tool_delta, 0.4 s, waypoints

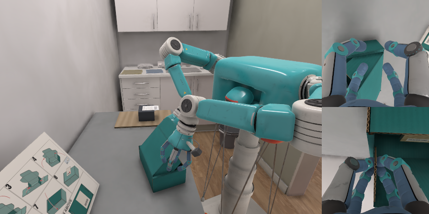R -12 462 709, -67 70 -25, -18 -49 -85, 1, tips 0 -7 122, 7 0 122, 0 7 122, -8 0 123. L 33 411 461, -31 94 -12, -37 -24 -90, 43, tips 0 28 123, 28 0 123, 0 -28 123, -27 0 123. Base. Camera 1374, -1 40 92, 100 1 0

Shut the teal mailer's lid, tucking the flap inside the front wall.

R501500502500500499505t500497501i503500500m500503500r497500500 L432475513512512501527t500513500i514500500m500486500r485500500 B500500501
